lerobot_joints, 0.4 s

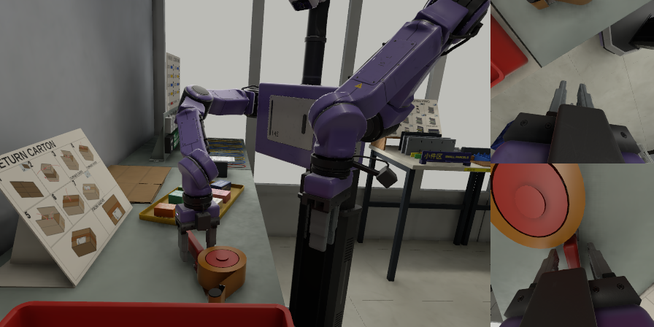R joints 94 -6 63 66 -51 -79 9, 497 89 27, -1 0 -100, 99 -16 -1, 57. L joints 169 34 -11 119 -26 -58 -48, 412 384 172, 0 0 -100, -96 -26 0, 24. Torso joints 758. Base. Camera 845 707 438, -59 -76 -25, -80 60 5
{"right_j1.pos": 93.8, "right_j2.pos": -6.3, "right_j3.pos": 63.0, "right_j4.pos": 65.7, "right_j5.pos": -51.2, "right_j6.pos": -79.4, "right_j7.pos": 9.3, "right_grip.pos": 61, "left_j1.pos": 169.1, "left_j2.pos": 34.3, "left_j3.pos": -10.7, "left_j4.pos": 119.1, "left_j5.pos": -26.3, "left_j6.pos": -58.3, "left_j7.pos": -48.4, "left_grip.pos": 25, "t1.pos": 758.2, "forward.pos": 0.0, "left.pos": 0.0, "turn_left.pos": 0.0}

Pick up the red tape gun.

{"right_j1.pos": 92.8, "right_j2.pos": -6.8, "right_j3.pos": 62.0, "right_j4.pos": 65.0, "right_j5.pos": -52.5, "right_j6.pos": -77.9, "right_j7.pos": 8.8, "right_grip.pos": 58, "left_j1.pos": 169.1, "left_j2.pos": 34.3, "left_j3.pos": -10.7, "left_j4.pos": 119.2, "left_j5.pos": -26.3, "left_j6.pos": -58.2, "left_j7.pos": -48.4, "left_grip.pos": 25, "t1.pos": 758.2, "forward.pos": 0.1, "left.pos": 0.0, "turn_left.pos": 0.0}
